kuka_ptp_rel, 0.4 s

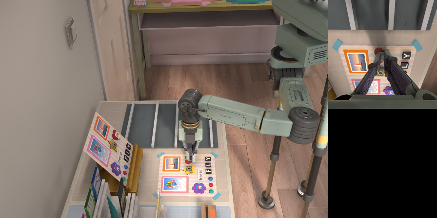R joints -70 96 83 112 82 93 69, 670 107 22, 1 0 -100, -93 37 -1, 7. Torso joints 558. Base. Camera 1050 1100 1031, -22 -77 -60, -95 32 -6

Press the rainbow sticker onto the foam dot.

PTP_REL {A1 -0.28, A2 1.13, A3 -1.64, A4 -0.17, A5 -1.61, A6 1.05, A7 0.15}
GRIP(8.6)
